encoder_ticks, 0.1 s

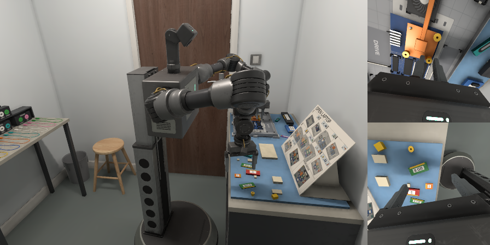R joints 113 23 -125 132 -58 0 -99, 397 -187 904, 0 0 -100, -93 -36 0, 110. L joints 105 61 -124 90 -68 7 -142, 490 517 863, 0 -1 -100, 99 17 0, 22. Torso joints 707. Base. Camera 414 -1078 1509, -26 88 -40, 96 27 -4
3330,2313,630,3545,1391,2049,918,110,3241,2738,633,3074,1271,2132,435,22,707,0,0,2048

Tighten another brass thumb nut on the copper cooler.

3329,2313,630,3545,1392,2048,918,110,3214,2746,679,3071,1248,2116,768,30,707,0,0,2048
